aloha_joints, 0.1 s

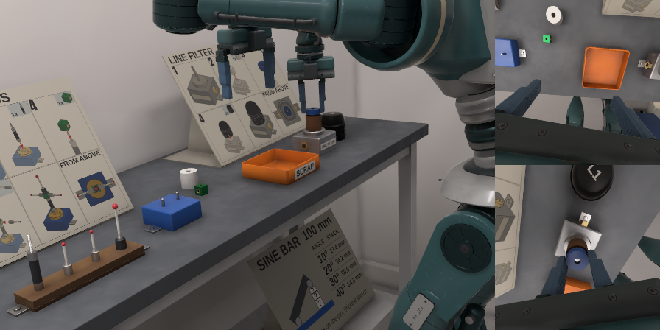R joints 100 21 -110 93 -81 73 -62, 462 -59 110, -1 1 -100, -75 -66 0, 33. L joints 102 52 -92 116 -80 93 -116, 401 202 213, 0 0 -100, 0 -100 0, 110. Torso joints 433. Base. Camera -503 1033 428, 71 -64 -30, -68 -73 -8
[1.784, 0.913, -1.613, 2.025, -1.398, 1.628, -2.026, 1.00, 1.745, 0.368, -1.922, 1.631, -1.412, 1.273, -1.085, 0.30, 0.433, 0.000, 0.000, 0.000]

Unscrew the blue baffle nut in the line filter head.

[1.785, 0.913, -1.612, 2.028, -1.397, 1.628, -2.023, 1.00, 1.727, 0.383, -1.891, 1.645, -1.441, 1.293, -1.570, 0.17, 0.433, 0.000, 0.000, 0.000]
